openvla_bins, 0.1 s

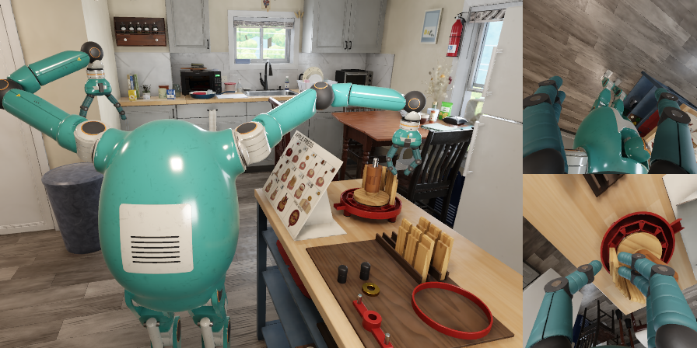R 483 -13 1169, -3 93 36, -95 -14 28, 23, tips 0 -20 146, 12 19 147, -12 19 147. L -593 -208 1266, 0 93 36, 76 -23 61, 126, tips 0 75 145, 12 -74 147, -12 -74 147. Base. Camera 605, 1 -93 -36

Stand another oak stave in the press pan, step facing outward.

127 136 111 128 118 122 47 128 128 128 128 128 128 128 128 128 128 128 128 128 128 128 255 128 128 128 128 128 128 128 128 128 128 128 128
